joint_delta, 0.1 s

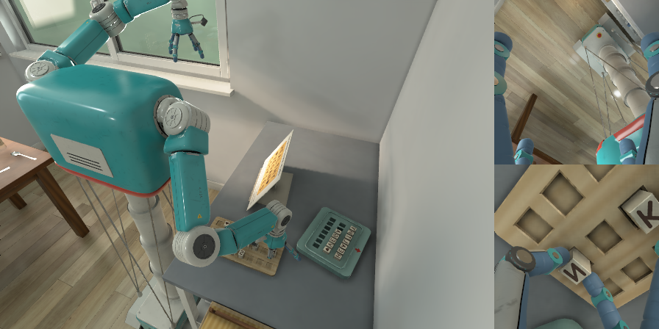R joints -45 24 26 110 40 -79 -28, 39 -541 30, -2 0 -100, 100 1 -2, 21, tips 0 -17 123, 94 0 111, 0 17 123, -96 0 108. L joints 113 23 -63 69 -71 107 -14, 418 -16 568, 0 0 -100, 0 -100 0, 126, tips 0 73 123, 73 0 123, 0 -73 123, -73 0 123. Torso joints 674. Base. Camera -476 -656 894, 70 30 -65, 39 -92 0

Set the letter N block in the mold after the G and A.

R500500500500500500500497t500501500i502500498m500497499r501500501 B500500500
